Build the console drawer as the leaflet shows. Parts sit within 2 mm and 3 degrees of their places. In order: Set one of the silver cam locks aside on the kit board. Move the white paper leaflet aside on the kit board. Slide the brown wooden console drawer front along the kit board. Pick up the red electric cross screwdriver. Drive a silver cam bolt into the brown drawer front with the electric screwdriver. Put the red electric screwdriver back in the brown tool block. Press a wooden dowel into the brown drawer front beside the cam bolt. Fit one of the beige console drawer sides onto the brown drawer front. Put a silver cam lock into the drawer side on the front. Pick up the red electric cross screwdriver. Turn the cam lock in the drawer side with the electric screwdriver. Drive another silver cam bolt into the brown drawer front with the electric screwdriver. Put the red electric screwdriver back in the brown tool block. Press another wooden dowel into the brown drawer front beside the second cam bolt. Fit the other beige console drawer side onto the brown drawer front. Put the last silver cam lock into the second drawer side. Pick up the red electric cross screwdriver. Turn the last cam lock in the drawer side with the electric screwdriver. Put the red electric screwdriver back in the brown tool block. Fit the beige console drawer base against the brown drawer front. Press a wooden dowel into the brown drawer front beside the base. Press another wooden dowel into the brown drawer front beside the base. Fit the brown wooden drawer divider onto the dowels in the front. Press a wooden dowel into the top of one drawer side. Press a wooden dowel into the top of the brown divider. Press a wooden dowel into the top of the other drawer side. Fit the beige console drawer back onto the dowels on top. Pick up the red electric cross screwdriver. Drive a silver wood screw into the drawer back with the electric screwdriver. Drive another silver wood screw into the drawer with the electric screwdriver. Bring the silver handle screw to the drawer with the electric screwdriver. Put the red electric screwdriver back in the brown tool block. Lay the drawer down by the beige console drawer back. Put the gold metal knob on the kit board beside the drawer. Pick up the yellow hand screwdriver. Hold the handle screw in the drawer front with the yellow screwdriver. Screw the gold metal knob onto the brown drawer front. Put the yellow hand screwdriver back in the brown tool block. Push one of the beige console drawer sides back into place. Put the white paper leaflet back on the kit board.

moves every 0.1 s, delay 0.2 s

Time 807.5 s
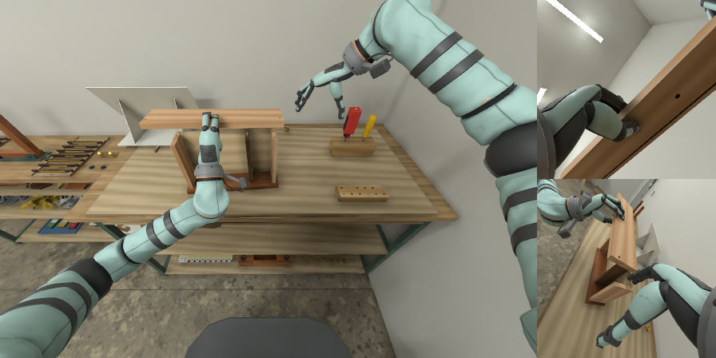C546 R529558364500600500409500542081t514485601i517592603m504595603e592543304 L464561359491490599498599510008t514472604i519452605m504451606e405606280 E500542

Rt505579461i503519483m500524485
Ri502511489m500513490
Rt481529484i501504496m500506494
Rt488509496i499498502m500499501
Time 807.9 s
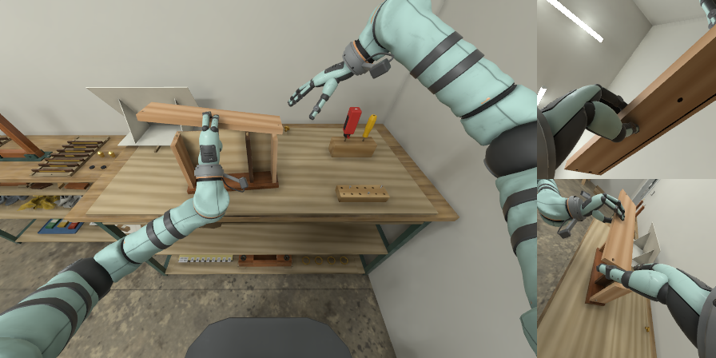C546 R529558364500600500409500542049t569557579i521614589m503623592e592543304 L464561359491490599498599510008t512472604i519452605m503450606e405606280 E500542

Rt494494505i493475517m500474516
Rt491480510i492446522m500430512
Rt484468508i495437515m501415480
Rt474462499i498452503m502438460
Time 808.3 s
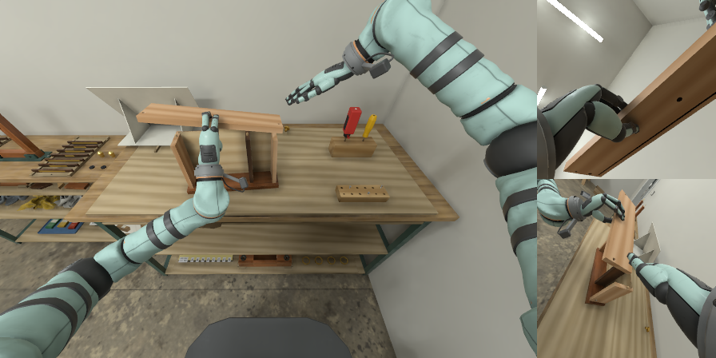C546 R529558364500600500409500542020t549584566i520611592m503622592e592543304 L464561359491490599498599510008t512472604i519452605m502450606e405606280 E500542

Rt479470495
hold
Rt493492497i500497499m500499495
R500499499 L500499499
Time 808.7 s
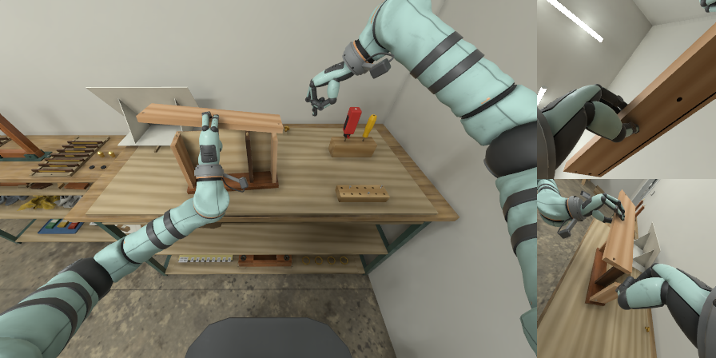C546 R529558364500600500409500542000t526546571i514544606m505538568e592543304 L464561359491490599498599510008t512472604i519452605m502450606e405606280 E500542

R499507504500503501500t498499498 L499507504502500498500
R497517510500506501500 L499517510503499496500
R495528517500509502500t499500499 L499527517505498495500t506464480i497524486m502515491
R494535521500511502500 L499533522506498494500
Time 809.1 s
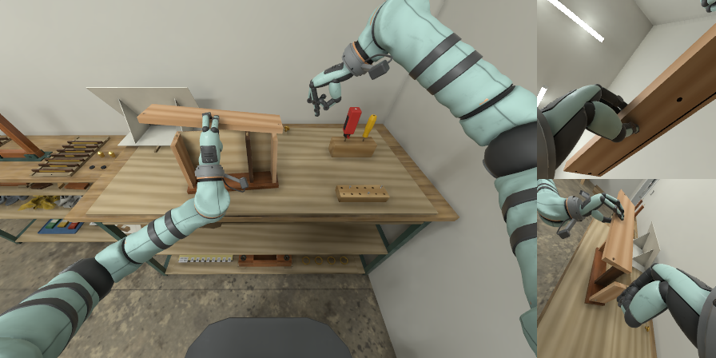C546 R529559365500600500410500544000t519537569i514540605m505537563e592544304 L464563360491489599499599511008t512472604i519452605m502450606e406607280 E500542

R494538523500512503500 L499530523505498494500
R493539524500513503500t499500500 L499522522503499496500
R493539524500513503500 L498514520
R493539523500513503500 L497509520500500499500
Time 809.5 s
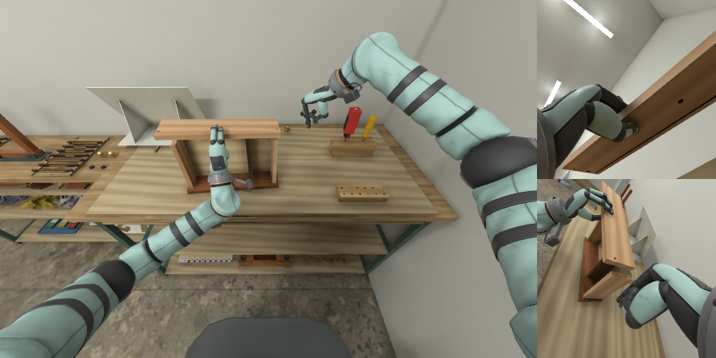C546 R526574374497600499418498557000t518537568i515540604m505537563e588552306 L463576369487482597507598519008t512473604i518453605m506451605e415611280 E500542

R493537522501512502500 L497506518500500499500
R494534520501511502500 L498503514
R495526515501509502500 L499501508
R497518510500506501500
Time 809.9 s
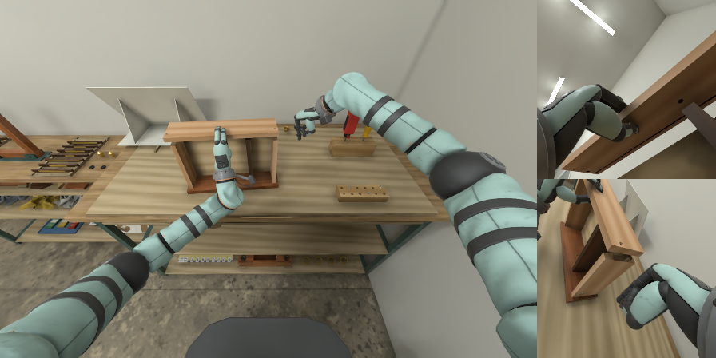C546 R523591385493600499430495571000t518537568i515540604m505537563e581560308 L463582378486481597509598520008t512473604i518453605m506451605e421609285 E500542

R498509505500504500500
R499501500501502500500 Lt507464480i498524487
hold
hold
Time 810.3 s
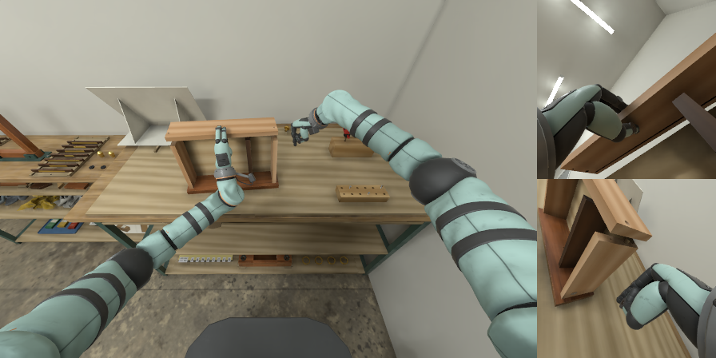C546 R522601391491600499438495578000t518537568i515540604m505537563e576564309 L462583381486481597509598520008t512473604i518453605m506451605e422608286 E500542

hold
hold
L500499499500501500500
L500500499
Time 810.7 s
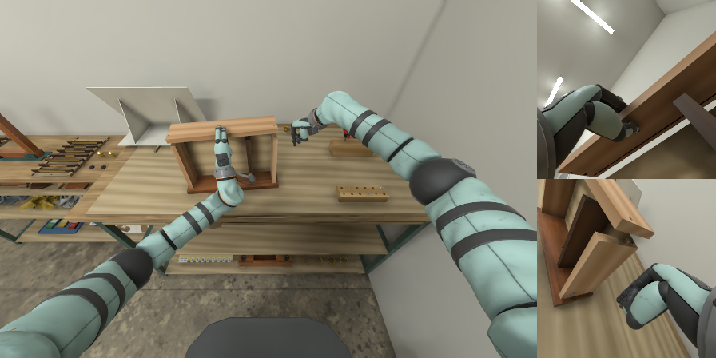C546 R522601391491600500438494578000t518537568i515540604m505537563e576564309 L462583381486482597509598520008t512473604i518453605m506451605e422608286 E500542

L499500499499502500500
Lt507464479
L500500498500502500500e497497503
L500501498500502500500
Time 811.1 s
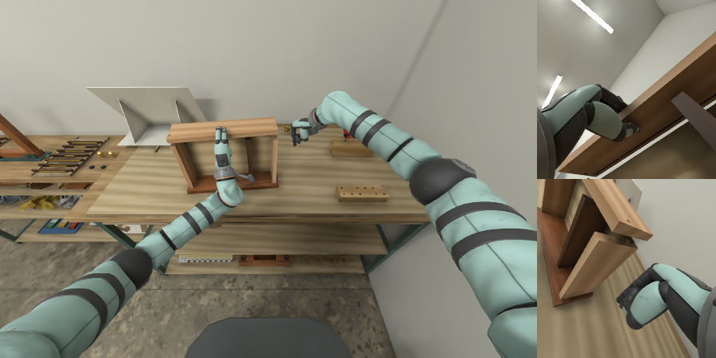C546 R522601391491600500438494578000t518537568i515540604m505537563e576564309 L462583381488483598509598519008t512473604i518453605m506451605e422608286 E500542

L500500499499502500500
L499499499499502500500
hold
L500498499
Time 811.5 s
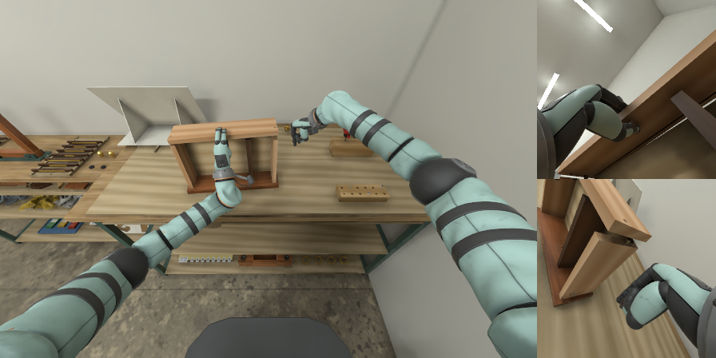C546 R522601391491600500438494578000t518537568i515540604m505537563e576564309 L462584381491484598510598517008t513473604i518453605m506451605e420608286 E500542

hold
hold
hold
hold
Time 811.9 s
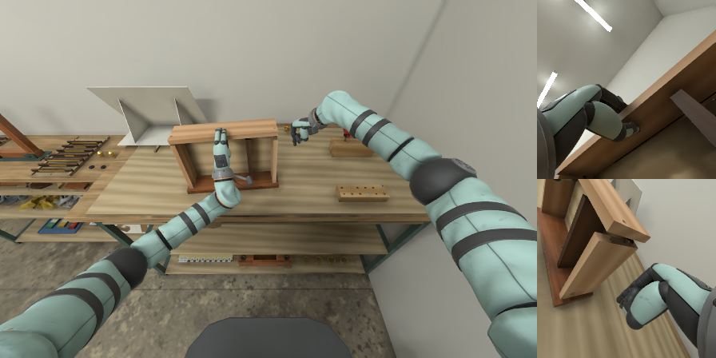C546 R522601391491600500438494578000t518537568i515540604m505537563e576564309 L462585381492484598510598517008t513473604i518453605m506451605e420608286 E500542

hold
L501497498
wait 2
Lt508463480
R501498498
L500497497
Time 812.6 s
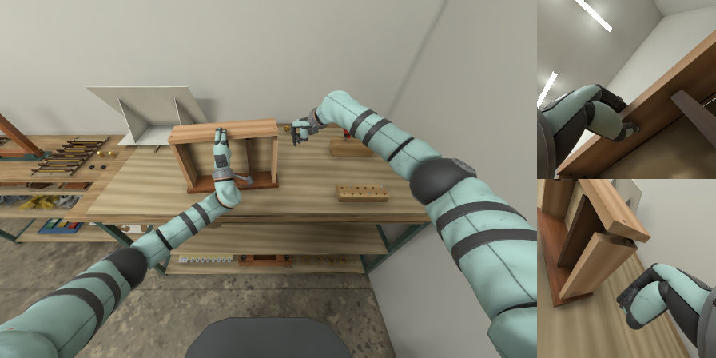C546 R522601391491600500438494578000t518537568i515540604m505537563e576564309 L462585381492484598510598517008t513473604i518453605m506451605e420608286 E500542

L500498497500501500500
hold
hold
L501499499
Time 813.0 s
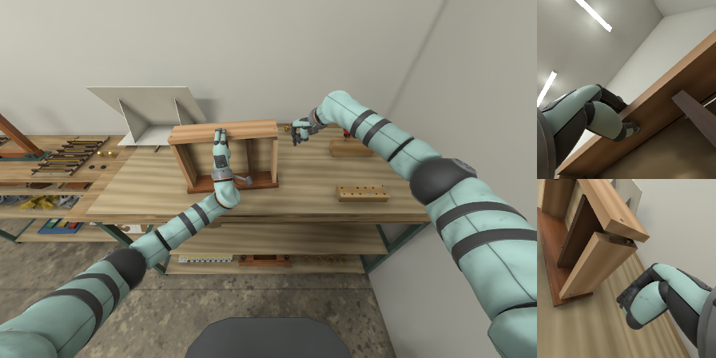C546 R522601391491600500438494578000t518537568i515540604m505537563e576564309 L462585381492485599510598516009t514473604i518453605m506451605e419608285 E500542

hold
L501499498
hold
hold
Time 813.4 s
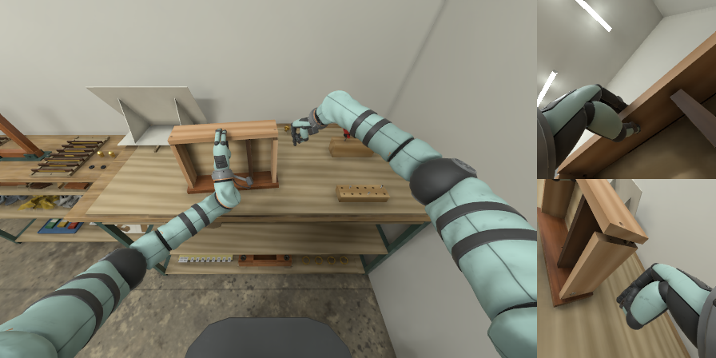C546 R522601391491600500438494578000t518537568i515540604m505537563e576564309 L462585381492485599510598516009t513473604i518453605m506451605e419608285 E500542

L501499498
hold
L500499499
L500499499t508462478i498523487m498514493
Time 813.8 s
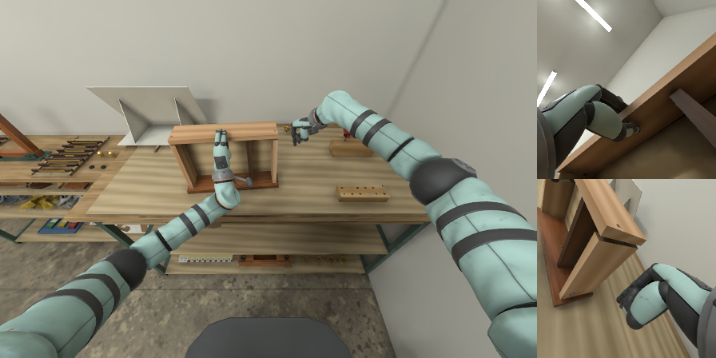C546 R522601391491600500438494578000t518537568i515540604m505537563e576564309 L462586381492485599510598516009t513473604i518453605m506451605e420608285 E500542

hold
hold
L500499498m502512495
hold
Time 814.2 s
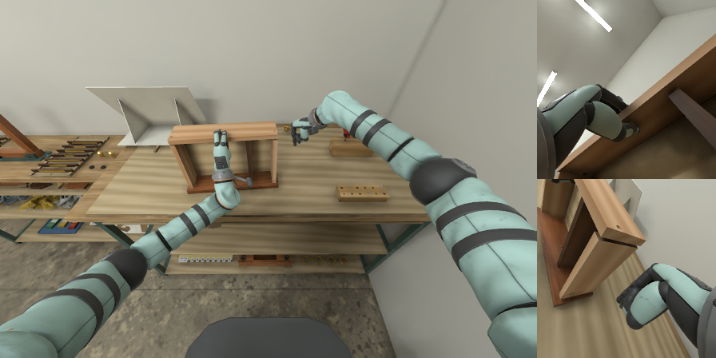C546 R522601391491600500438494578000t518537568i515540604m505537563e576564309 L462586381493484598510598516009t512473604i518453605m501451605e419608285 E500542

hold
Lt509463479i498524487m501514493
hold
Lt504480493i499513495m500507497
Lt499500500i499500500m500501500
Lt500501500i500499500m500499500
Lt500501500i500499500m500498500
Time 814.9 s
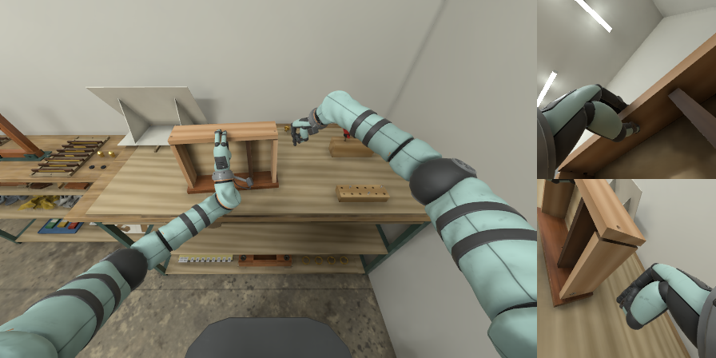C546 R522601391491600500438494578000t518537568i515540604m505537563e576564309 L462586381492484598510598516009t513473604i518452605m504450606e420608285 E500542

Lt501501499i500498499m500498499
Lt501502499i500498499m500497499
Lt501507499i500491499m500493499
Lt500505500m500494500
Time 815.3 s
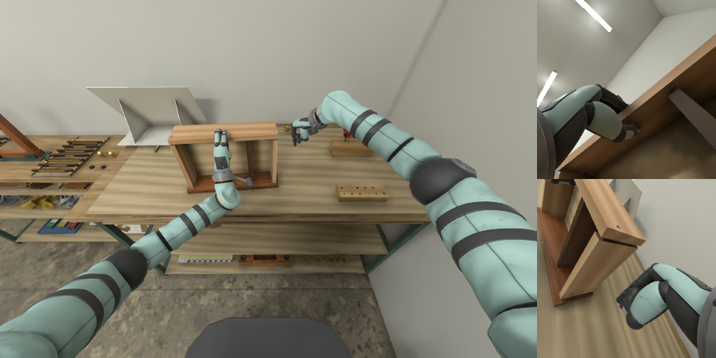C546 R522601391491600500438494578000t518537568i515540604m505537563e576564309 L462586381492484598510598516014t512475604i518450606m504448606e420608285 E500542

Li500494500
Lt500500501
hold
hold
